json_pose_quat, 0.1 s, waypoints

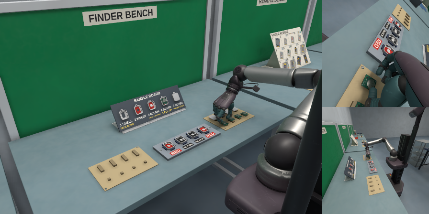R 426 -160 24, 0 0 -100, -5 100 0, 16, tips 17 25 106, 17 69 108, 6 43 74, -10 40 66, -21 39 59. Base. Camera -222 682 625, 72 -53 -46, -60 -80 -1
{"arm": {"position": [0.426, -0.160, 0.024], "rotation": [0.001, -0.026, 1.000, 0.002], "gripper": 0.016, "thumb": [0.017, 0.025, 0.106], "index": [0.017, 0.069, 0.108], "middle": [0.006, 0.043, 0.074], "ring": [-0.010, 0.040, 0.066], "little": [-0.021, 0.039, 0.059]}, "base": [0.000, 0.000, 0.000]}

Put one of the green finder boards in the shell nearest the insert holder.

{"arm": {"position": [0.425, -0.160, 0.013], "rotation": [0.000, -0.023, 1.000, -0.002], "gripper": 0.013, "thumb": [0.017, 0.027, 0.106], "index": [0.017, 0.066, 0.107], "middle": [0.006, 0.044, 0.074], "ring": [-0.010, 0.040, 0.065]}, "base": [0.000, 0.000, 0.001]}
